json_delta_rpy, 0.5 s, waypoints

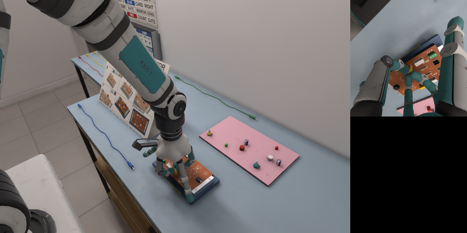R 448 54 849, -1 1 -100, 100 1 -1, 7, tips 0 -11 133, 108 -35 134, 7 10 133, -7 9 133, -107 -35 135. Base. Camera 195 -317 1403, 47 64 -61, 77 -63 -7

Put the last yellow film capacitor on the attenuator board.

{"arm": {"position": {"x": -0.4, "y": 0.1, "z": -3.2}, "grip": 0.02, "thumb": {"thumb_x": 0.0, "thumb_y": 2.1, "thumb_z": -0.5}, "index": {"index_x": 0.8, "index_y": -0.3, "index_z": -0.7}, "middle": {"middle_x": -0.7, "middle_y": -0.9, "middle_z": -0.5}, "ring": {"ring_x": 1.0, "ring_y": -1.9, "ring_z": -1.3}, "little": {"little_x": -1.3, "little_y": -1.0, "little_z": -2.1}}, "base": {"forward": 0.0, "left": -0.1, "turn_left": 0.0}}
